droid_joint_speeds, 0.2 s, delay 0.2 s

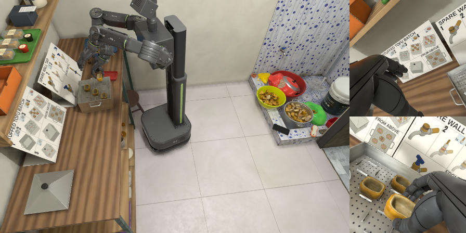R joints 100 40 -113 131 44 -74 121, 459 -76 152, 5 25 -97, 97 -24 -1, 34, tips 13 15 105, 20 62 106, 5 62 105, -9 35 50, -18 34 45. L joints 151 39 -122 108 104 -70 62, 488 142 436, 0 0 -100, -100 0 0, 81, tips 13 10 103, 18 -89 104, 3 -90 105, -11 -90 102, -24 -88 86. Torso joints 739. Base. Camera 476 1242 1266, -25 -55 -80, -91 42 0

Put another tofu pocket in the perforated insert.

[0.06, -0.06, -0.07, -0.01, 0.00, 0.03, 0.07, 0.76, 0.000, 0.000, 0.000, 0.000, 0.000, 0.000, 0.000, 0.000, 0.000, 0.000, 0.000, 0.000, 0.000, 0.000, 0.000, 0.00, 0.01, 0.00, 0.00, 0.00, 0.00, 0.00, 0.00, 0.000, 0.000, 0.000, 0.000, 0.000, 0.000, 0.000, 0.000, 0.000, 0.000, 0.000, 0.000, 0.000, 0.000, 0.000, 0.000, 0.000, 0.000, 0.00]
